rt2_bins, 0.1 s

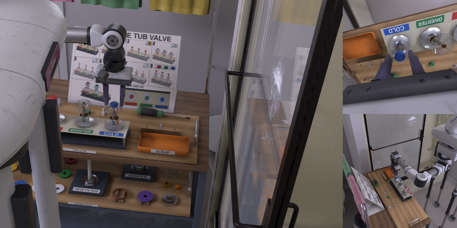R 569 -295 1004, -1 1 -100, 15 99 1, 39. Base. Camera -644 -339 1700, 85 -10 -52, -8 -99 7

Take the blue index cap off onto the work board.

0 128 128 128 128 127 128 164 128 128 128
